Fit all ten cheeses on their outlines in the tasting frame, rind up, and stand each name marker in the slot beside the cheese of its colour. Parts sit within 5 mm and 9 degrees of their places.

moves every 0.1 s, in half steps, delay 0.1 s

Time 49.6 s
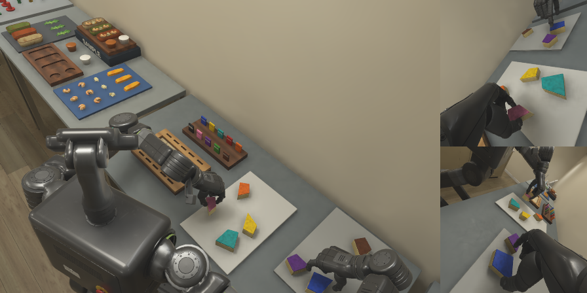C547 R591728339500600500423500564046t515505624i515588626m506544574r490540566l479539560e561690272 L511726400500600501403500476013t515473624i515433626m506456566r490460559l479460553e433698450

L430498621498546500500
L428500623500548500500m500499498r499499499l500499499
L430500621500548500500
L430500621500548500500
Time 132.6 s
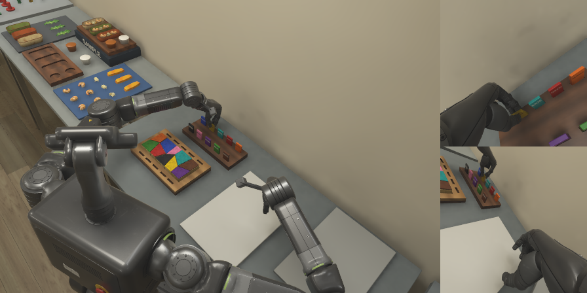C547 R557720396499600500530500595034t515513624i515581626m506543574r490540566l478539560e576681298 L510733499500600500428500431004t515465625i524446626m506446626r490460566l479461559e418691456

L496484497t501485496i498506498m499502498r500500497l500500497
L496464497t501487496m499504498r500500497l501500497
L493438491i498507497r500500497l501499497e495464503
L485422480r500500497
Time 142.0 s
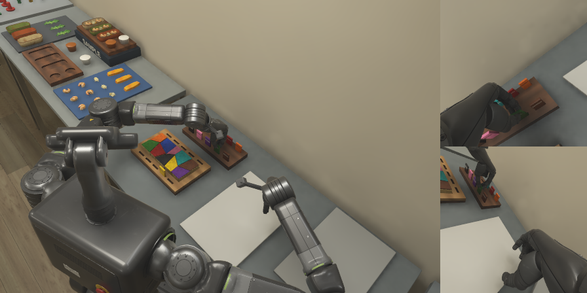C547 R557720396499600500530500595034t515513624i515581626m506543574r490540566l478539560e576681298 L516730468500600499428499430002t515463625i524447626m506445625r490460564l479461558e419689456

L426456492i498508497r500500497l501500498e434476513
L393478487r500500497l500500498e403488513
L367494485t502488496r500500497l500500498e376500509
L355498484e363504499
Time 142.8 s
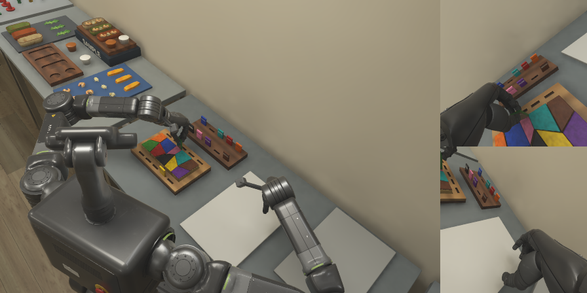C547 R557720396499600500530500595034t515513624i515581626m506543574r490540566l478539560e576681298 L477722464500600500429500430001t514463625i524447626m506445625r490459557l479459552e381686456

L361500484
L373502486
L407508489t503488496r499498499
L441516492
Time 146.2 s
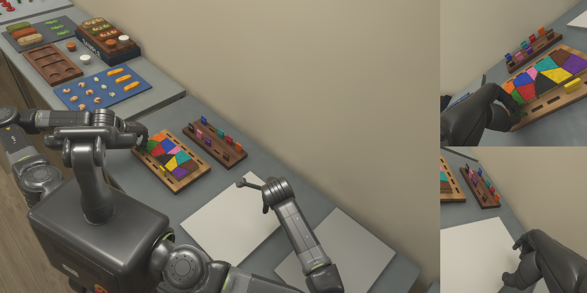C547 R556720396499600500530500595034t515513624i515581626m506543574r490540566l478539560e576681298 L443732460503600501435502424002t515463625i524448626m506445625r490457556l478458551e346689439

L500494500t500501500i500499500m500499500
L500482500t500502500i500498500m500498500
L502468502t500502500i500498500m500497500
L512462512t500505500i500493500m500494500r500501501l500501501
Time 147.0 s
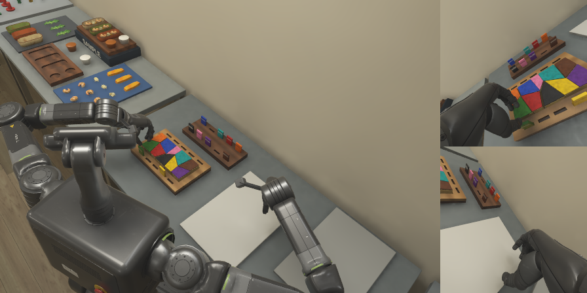C547 R556720396499600500530500595034t515513624i515581626m506543574r490540566l478539560e576681298 L448725465503600500434502425023t515473624i524435625m506434625r490459559l478460554e352688444

L613500589502506502500r500502503l501501504e613498556
Re500498500 L614500591502506502500r500501503e619498547
L612500591502506502500e622500537
L603500583502506500500e615498526
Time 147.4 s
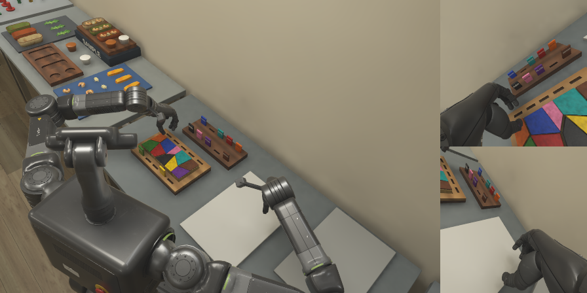C547 R557720396499600500530500595034t515513624i515581626m506543574r490540566l478539560e576682298 L470725481501600499431500428026t515474624i524432626m506433625r490461564l479461559e374688455

L587506569502506500500r500499501
L558514547
L532518529r500499501
L509518511
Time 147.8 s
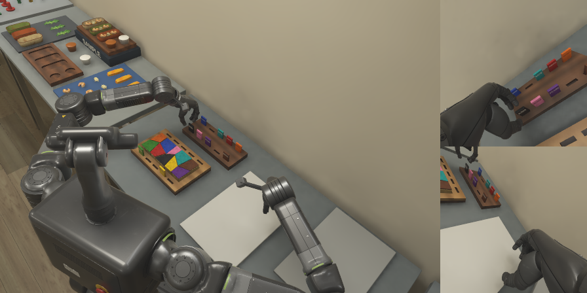C547 R557720396499600500530500595034t515513624i515581626m506543574r490540566l478539560e576681298 L488726495500600499428499430026t515474624i524432626m506433625r490460565l479461559e394688458

L500510502r500500501
hold
hold
hold
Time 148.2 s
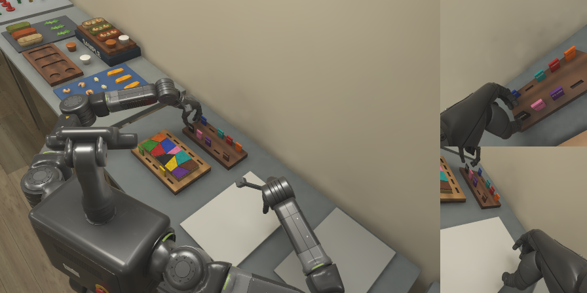C547 R557720396499600500530500595034t515513624i515581626m506543574r490540566l478539560e576681298 L489729496500600500428500430026t515474624i524432626m506433625r490460566l479461559e396689459

L498506500t500498500i500503500m500502500
L496512497t500496500i500506500m500505500
L496516497t500496500
L496512497t500496500i500506500m500505500
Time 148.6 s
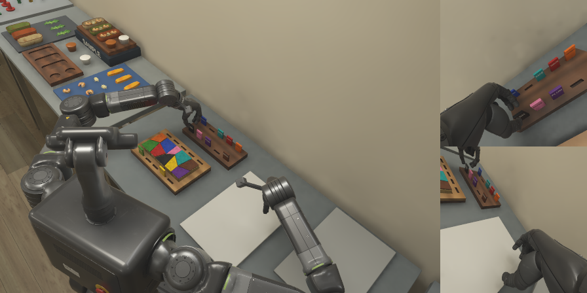C547 R557720396499600500530500595034t515513624i515581626m506543574r490540566l478539560e576681298 L489731496500600500428500430020t515471624i524436626m506436625r490460566l479461559e396690458

L498510500t500496500i500506500m500505500
L498506500i500506500m500505500
L498504500t500496500i500506500m500505500
Lt500496500i500506500m500505500
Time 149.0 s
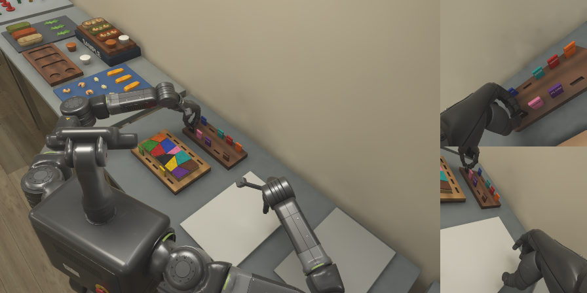C547 R557720396499600500530500595034t515513624i515581626m506543574r490540566l478539560e576681298 L489733496500600500428500430009t515467624i524443626m506442625r490460566l479461559e395691458

Lt500496500i500505499m500505500
Lt500498500i500503499m500505500
Lt500497499i499503499m500501499
L498494498t501492497i499505498m500501498r500499498l500500499
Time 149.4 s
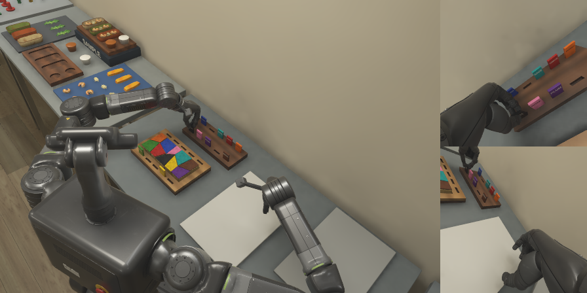C547 R557720396499600500530500595034t515513624i515581626m506543574r490540566l478539560e576681298 L489733496500600500428500430004t515465625i524447626m506447626r490460566l479461559e395691458

L498482498t501488496i498506498m499503498r500500497l501500497
L497464495m499504498r500500497
L488448484i498507498r500500497l501499497
L476440466r500500497
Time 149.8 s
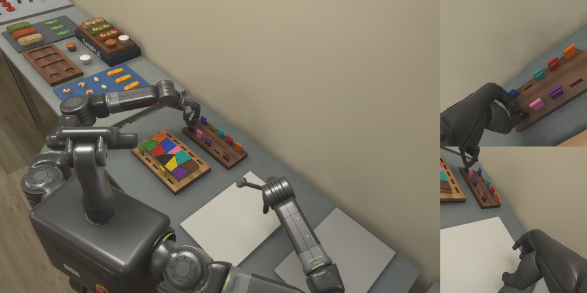C547 R557720396499600500530500595034t515513624i515581626m506543574r490540566l478539560e576681298 L489729496500600500428500430002t515464624i524447626m506446625r490460563l479461556e396690458

L459458436r500500497l500500498e452476495
L442480409r500500497l500500498
L429496387
L425500376r500499497l500499498
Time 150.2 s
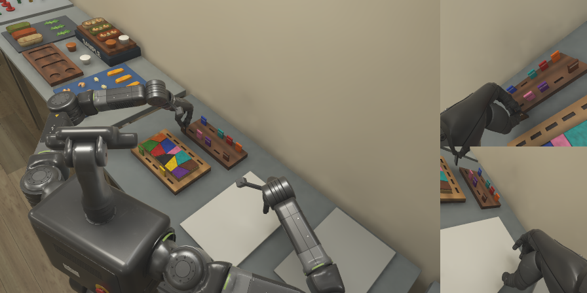C547 R557720396499600500530500595034t515513624i515581626m506543574r490540566l478539560e576681298 L481722483500600501428501430002t515464624i524448626m506446625r490460559l479460554e387686458

L423500374498500502500e424498481
L423500372e434490479
L424498378r499499499l500499499
L433500390
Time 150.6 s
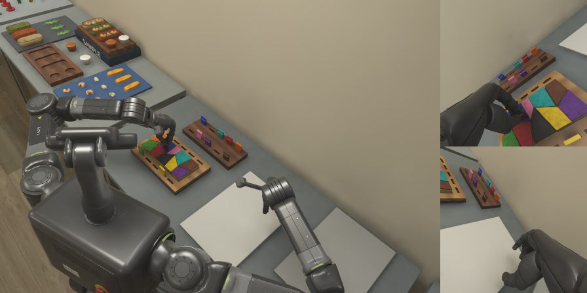C547 R557720396499600500530500595034t515513624i515581626m506543574r490540566l478539560e576681298 L466722459500600500428500430002t515464624i524448626m506446625r490459557l479459552e372686454

L449508416
L467518447r500499499
L483524475
L493528491
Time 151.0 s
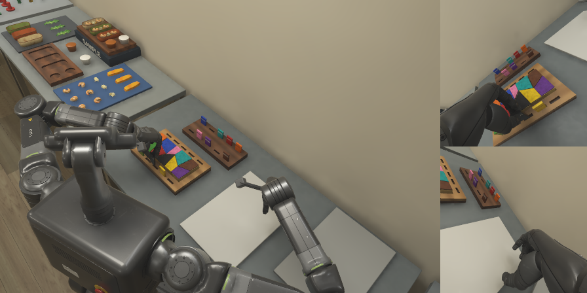C547 R556720396499600500530500595034t515513624i515581626m506543574r490540566l478539560e576681298 L457724444500600500429500430002t515464624i524448626m506446625r490458556l478458551e365686451

L500518498
L500510500
hold
hold
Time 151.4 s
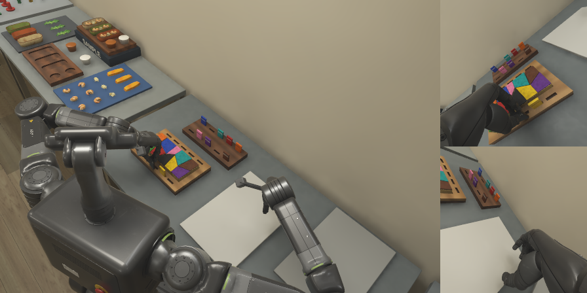C547 R557720396499600500530500595034t515513624i515581626m506543574r490540566l478539560e576681298 L457728443500600500428499430002t515464624i524448626m506446625r490458556l478458551e364688451

L500500500
hold
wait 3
L500498502500496498500
L501500504501492494500
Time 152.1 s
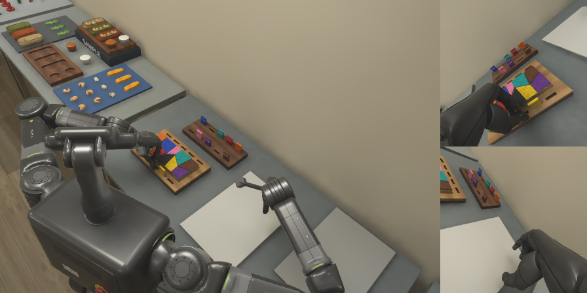C547 R557720396499600500530500595034t515513624i515581626m506543574r490540566l478539560e576681298 L457728443500600500428499430002t515464624i524448626m506446625r490458556l478458551e364688451

L503502507501488490500
L505502507502486488500
L503502507501486490500
L502502502
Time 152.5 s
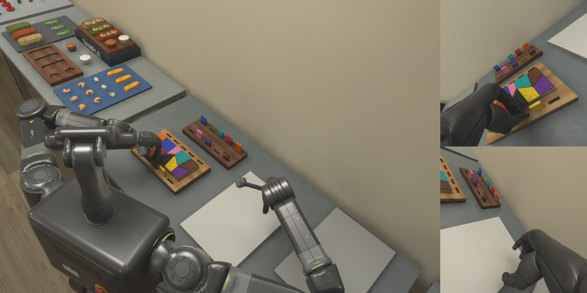C547 R557720396499600500530500595034t515513624i515581626m506543574r490540566l478539560e576681298 L458728444505600500434504425002t515464624i524448626m506446625r490458556l478458551e364690450

L500504502
L500506500
L498508500
L498508500
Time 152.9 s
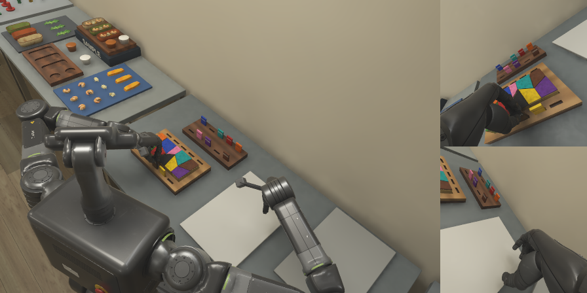C547 R557720396499600500530500595034t515513624i515581626m506543574r490540566l478539560e576681298 L459729445507600501436505423002t515464624i524448626m506446625r490458556l478458551e364691450

L498510500
L500510500
L500508500
hold
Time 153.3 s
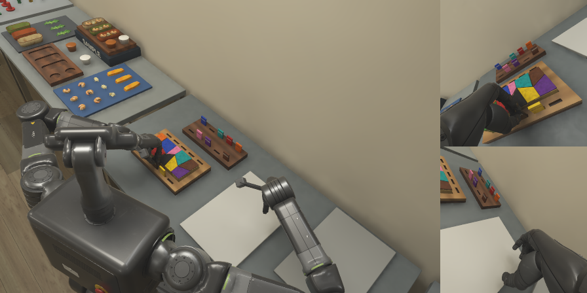C547 R557720396499600500530500595034t515513624i515581626m506543574r490540566l478539560e576681298 L459731445507600501436505423002t515464624i524448626m506446625r490458556l478458551e364692450

hold
hold
Lt501495499i499503499m500502499
L498500500t500499500i500501500m500501500
Lt500501500i500499500m500499500
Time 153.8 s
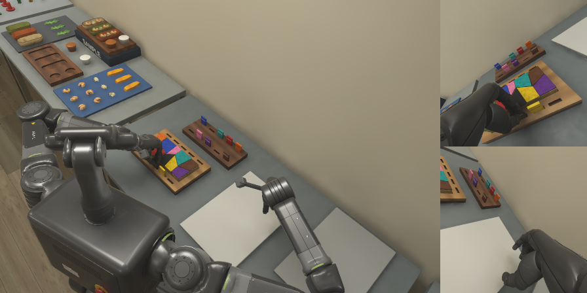C547 R557720396499600500530500595034t515513624i515581626m506543574r490540566l478539560e576681298 L459732445507600501436505423002t515464624i524448626m506446625r490458556l478458551e364692450

L498498500t500501500i500498500m500498500
L500482500t500502500i500495501m500497500e502484502
L502466502t500502499i500494500m500497500
L511458510t501508500i501484499m500491500r500500503l500501501
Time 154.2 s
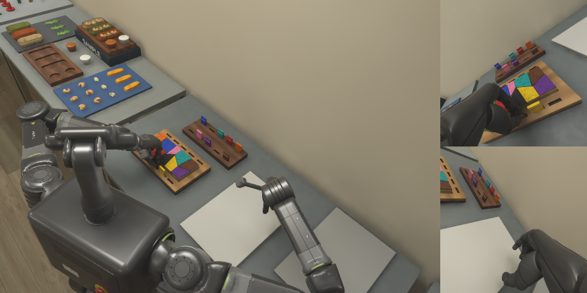C547 R557720396499600500530500595034t515513624i515581626m506543574r490540566l478539560e576681298 L459731445507600501436505423006t514467625i523448626m506444625r490458556l478458551e364691450

L527462520500502502500t501509500i500485500m500490500r500501504l501502505
L557474538499504504500t500505500i500490499r500503504l500501504
L587488559499506504500t500501500r500501505l500501503
L609498574499508504500r500501504l500500502e597498530
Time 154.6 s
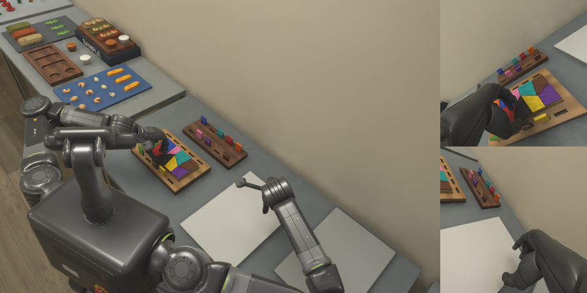C547 R556720396499600500530500595034t515513624i515581626m506543574r490540566l478539560e576681298 L464724449506600501435504424027t515475624i523432626m506434625r490459560l478460555e370688453

L619500584499508504500r500500504e608496525
L625498586501508504500l501500502e614494520
L621500584501508504500r500500502e615496512
L610504576502506502500l500500502e609498503
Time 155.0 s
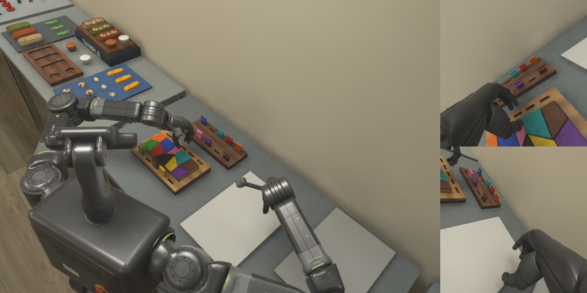C547 R557720396499600500530500595034t515513624i515581626m506543574r490540566l478539560e576681298 L487724464502600499431501427027t515474624i523432625m506433625r490460565l478460557e390687458

L594508566502506502500
L564516545
L533522525l501501501
L510518512
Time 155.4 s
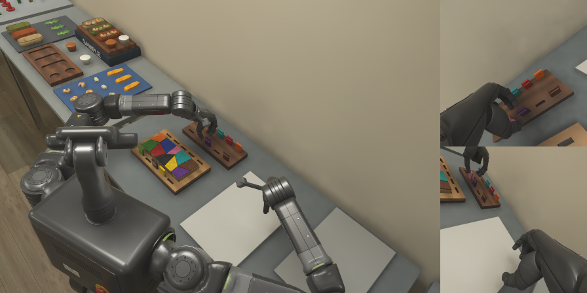C547 R557720396499600500530500595034t515513624i515581626m506543574r490540566l478539560e576681298 L506726476499600499428499430027t515474624i523432625m506433625r490460566l478460559e409687458

L502510502
hold
hold
L498498500
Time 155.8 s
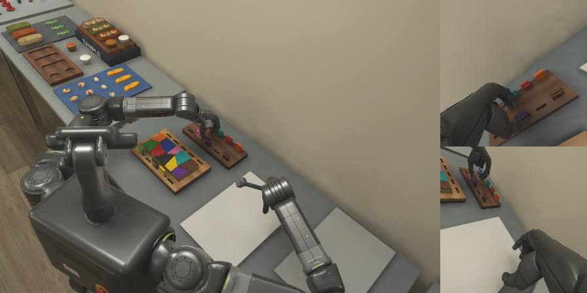C547 R557720396499600500530500595034t515513624i515581626m506543574r490540566l478539560e576681298 L507729478500600500428500430027t515474624i523432625m506433625r490460566l479461560e411688458

hold
hold
L496506499t500495500i500504500m501505500
L496512499
L496516497t500495500i500504500m500505500
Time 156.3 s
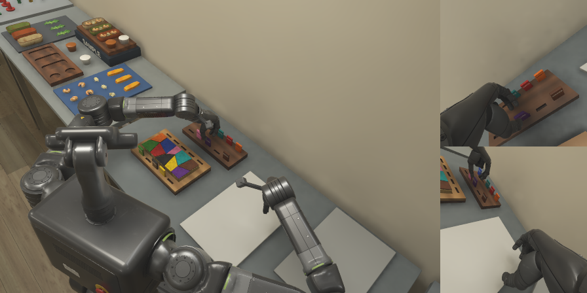C547 R557720396499600500530500595034t515513624i515581626m506543574r490540566l478539560e576681298 L507730478500600500428500430022t515472624i523434625m506435625r490460566l479461560e410689458

L498514498t500496500i500504500m500505500
L498512500t500496500i500504500m500505500
L498508500t500496500i500504500m500505500
Lt500496500i500505500m500505500
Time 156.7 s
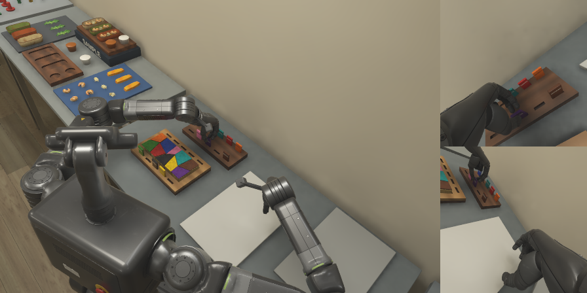C547 R557720396499600500530500595034t515513624i515581626m506543574r490540566l478539560e576681298 L507733478500600500428500430011t515466624i523439625m507442625r490460566l479461560e410690458

Lt500496500i500505500m500505500
Lt500496500i500505500m500506500
Lt499500500i500505500m500501500
Li500505500
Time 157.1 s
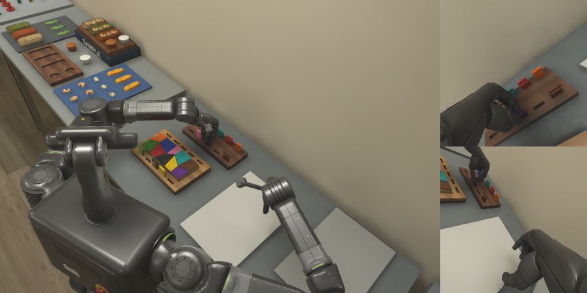C547 R557720396499600500530500595034t515513624i515581626m506543574r490540566l478539560e576681298 L507733478500600500428500430004t515464625i524445626m507446626r490460566l479461560e410691458

L498496500t500494498i500501499m499504498
L496484499t501488496i499501498m499506497r500499498l500499498
L494466497t502485496i499503498m499507497r500500497l501500497
L488448486t501487496r500500497l501500497
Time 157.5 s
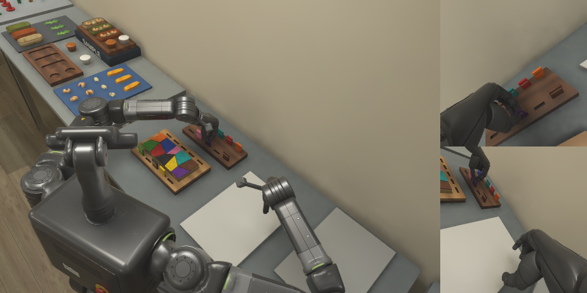C547 R557720396499600500530500595034t515513624i515581626m506543574r490540566l478539560e576681298 L507731478500600500428500430002t515463624i524445625m506447626r490460565l479461559e410690458

L478442469i499505498r500500497l501500497e483466504
L458458440i499506498r500500497
L438480412r500500497l500500498
L425494390t501489496r500500497l500500498
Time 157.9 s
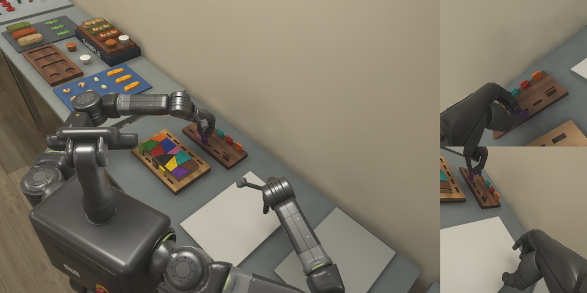C547 R557720396499600500530500595034t515513624i515581626m506543574r490540566l478539560e576681298 L502723470500600500428500430002t515462624i524445625m506447626r490460561l479461555e407685458

L418498381498500502500e445496500
L416498377r500499497l500499498e454492499
L416498377e462492499
L420500384e474494498
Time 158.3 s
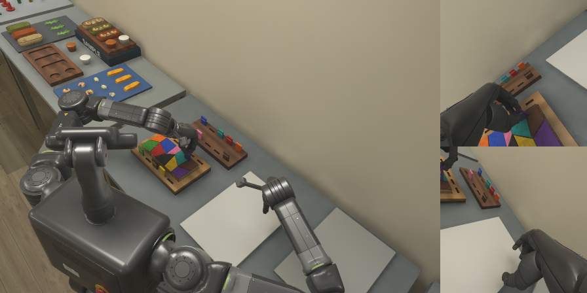C547 R557720396499600500530500595034t515513624i515581626m506543574r490540566l478539560e576681298 L487722447500600500428500430002t515463624i524445625m506447626r491460558l479460553e396685459

L428500395i498505498r499499499l500499499e486490498
L446508422
L465516449
L481526475r500498499l500499499
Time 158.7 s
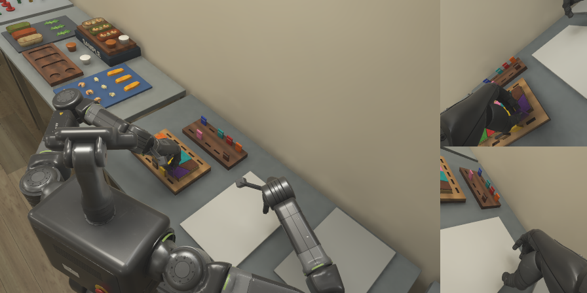C547 R557720396499600500530500595034t515513624i515581626m506543574r490540566l478539560e576681298 L475723429500600500429500430002t515463624i523445625m506447626r490459557l478459552e392683458

L493526491
L498518500
L498510500
hold
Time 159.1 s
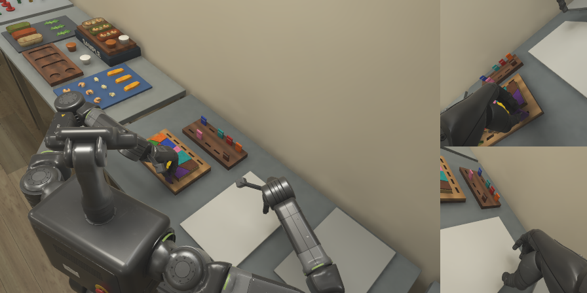C547 R557720396499600500530500595034t515513624i515581626m506543574r490540566l478539560e576681298 L473728427499600500428499430002t515463624i523445625m506447626r490457556l478458551e393686458

L498500500
hold
L498500502
hold
hold
L498498500
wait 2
L500498500502502498500t500489497
L502500502504506499500
L501500504506510499500
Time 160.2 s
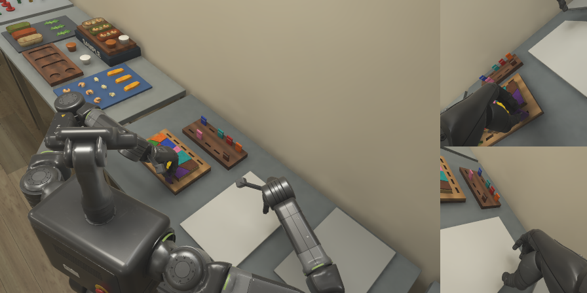C547 R557720396499600500530500595034t515513624i515581626m506543574r490540566l478539560e576681298 L474728427500600500428500430002t515463624i523445625m506447626r490457556l478458551e393687458

L501500504507510497500
L501500504507508497500
L500502502502506498500
L500504502
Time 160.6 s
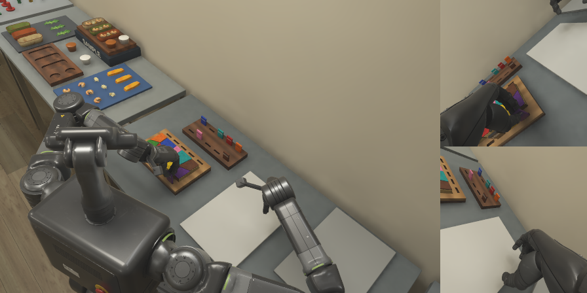C547 R557720396499600500530500595034t515513624i515581626m506543574r490540566l478539560e576681298 L474728428501600504424504435002t515463625i523445625m506447626r490457556l478458551e392687458

L498506500
L498508500
L498508500
L498508500
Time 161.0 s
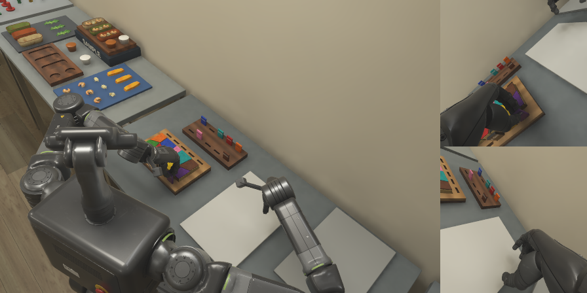C547 R557720396499600500530500595034t515513624i515581626m506543574r490540566l478539560e576681298 L475730428501600504423504436002t515463625i523445625m506447626r490457556l478458551e391688458

L498508502
L498506500
L498504500
hold
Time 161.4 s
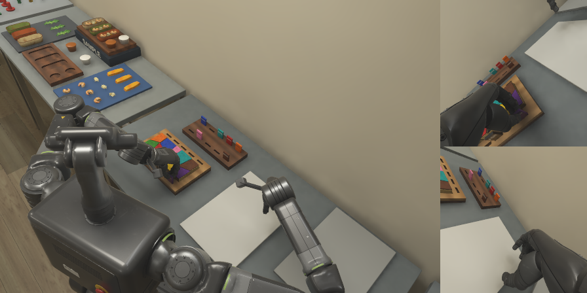C547 R557720396499600500530500595034t515513624i515581626m506543574r490540566l478539560e576681298 L475731428501600504423504436002t515463625i523445625m506447626r490457556l478458551e391689458

hold
hold
Lt500494498i500503499m500503498
L498500502t501500500i500501500m500501500
Lt500501500i500499500m500499500
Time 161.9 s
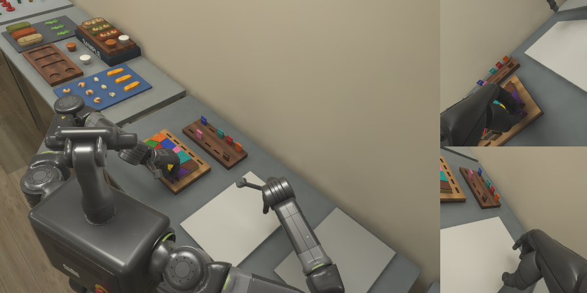C547 R557720396499600500530500595034t515513624i515581626m506543574r490540566l478539560e576681298 L475732428501600504423504436002t515463625i523445625m506447626r490457556l478458551e391690458

L496498501t500501500i500498500m500498500
L496482499t500502500i500497500m500498500
L500466500t500503500i500497500m500497500
L511458508500498500500t500507500i500492500m500490500r500501504l500501503
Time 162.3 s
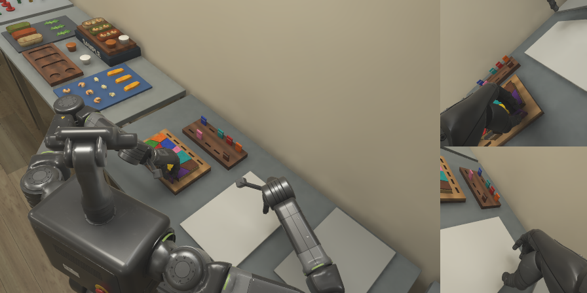C547 R557720396499600500530500595034t515513624i515581626m506543574r490540566l478539560e576681298 L474731428501600504423504436006t515465625i523443625m506445626r490457556l478458551e391689458

L530462518t500508499i500491500m500488499
L561476539498498500500m500491499r500502507l501502506
L591488555498496500500l500501503e560490502
L611498570498494502500t500501500r500499503l500500503e577494501
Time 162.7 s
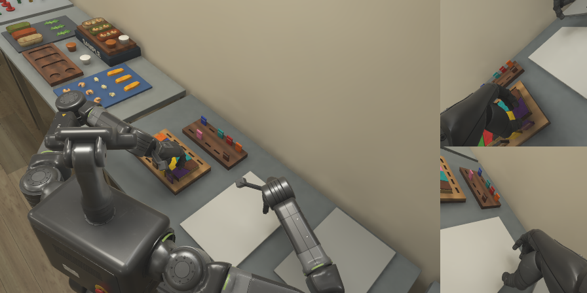C547 R557720396499600500530500595034t515513624i515581626m506543574r490540566l478539560e576681298 L480724432501600504424503435024t515473624i523434625m506433625r490459561l478459555e395685459

L623500576498494502500i500499500r500500502l500500502e587496496
L630500579496496499500r500500502e596502489
L628498579498496500500e597500483
L615504571498494498500r500501501l501500501e590502480
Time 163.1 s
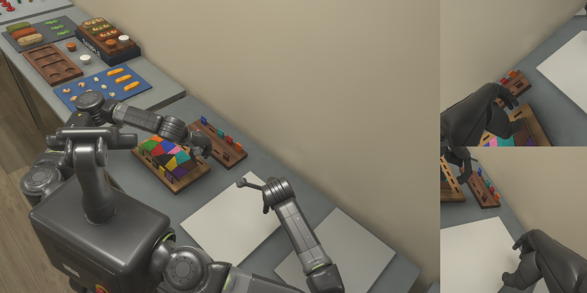C547 R557720396499600500530500595034t515513624i515581626m506543574r490540566l478539560e576681298 L504724446499600501426500433027t515474624i523433625m506432625r490459565l478460558e412685458

L599510560
L567518544500496498500l500501501
L537522525l500501501
L513518510
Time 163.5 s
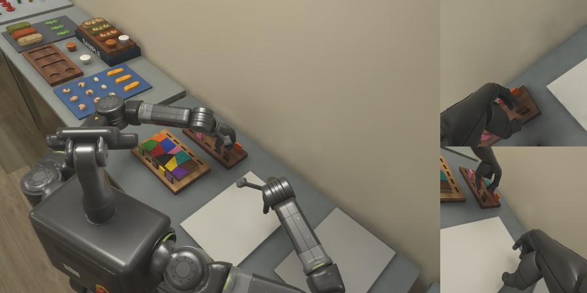C547 R557720396499600500530500595034t515513624i515581626m506543574r490540566l478539560e576681298 L523726457499600500428499431027t515474624i523432625m506432625r490460566l479460559e427685454

L504510503
hold
hold
hold
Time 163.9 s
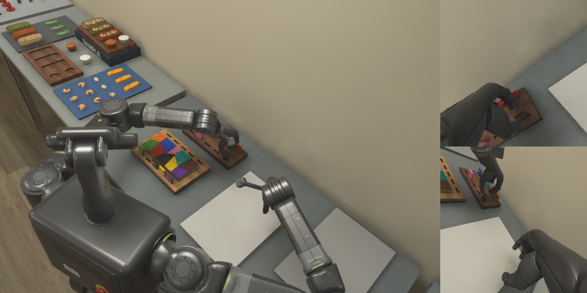C547 R557720396499600500530500595034t515513624i515581626m506543574r490540566l478539560e576681299 L525729459500600500428500430027t515474624i523432625m506432625r490460566l479461560e429687453

L496506499t500498500i500503500m500502500
L496512501t500495500i500505500m500505500
L496516501i500505500
L498514502t500496500i500506500m500505500
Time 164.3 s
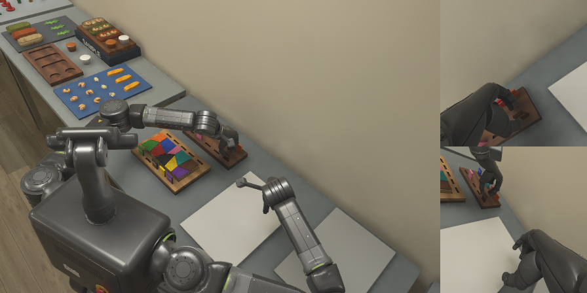C547 R557720396499600500530500595034t515513624i515581626m506543574r490540566l478539560e576681298 L525730459500600500428500430020t515471624i523436626m506435625r490460566l479461560e429688453

L498512500t500496500i500505500m500505500
L498508498t500496500i500506500m500505500
Lt500496500i500506500m500505500
Lt500496500i500506500m500505500
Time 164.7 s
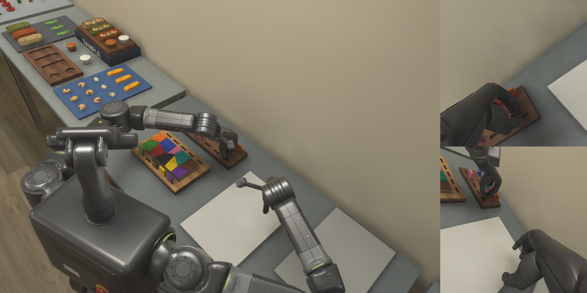C547 R557720396499600500530500595034t515513624i515581626m506543574r490540566l478539560e576681298 L525733459500600500428500430009t515466624i524443626m506442625r490460566l479461560e429689453

Lt500496500i500506500m500505500
Lt500498500i500502499m500505500
Li500503498m500501499
L496496499t501493498i499505498m500502499r500500499l500500499
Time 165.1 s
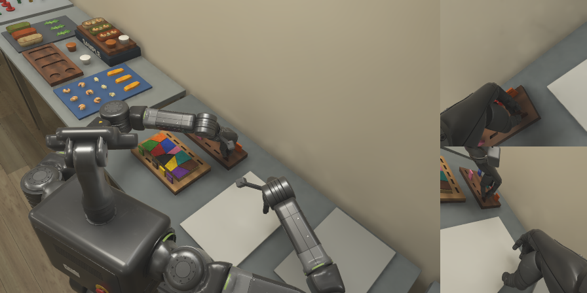C547 R557720396499600500530500595034t515513624i515581626m506543574r490540566l478539560e576681298 L525733459500600500428500430003t515465625i524448626m506446626r490460566l479461560e429689453

L496484499t501487496i499504498m500502498r500500497l501500497
L494468499t501485495i499503498m500503498
L484448496t501486495i499503498r500500497l501499497
L469442492500502500500t502488496i499503498r500500497l501499497
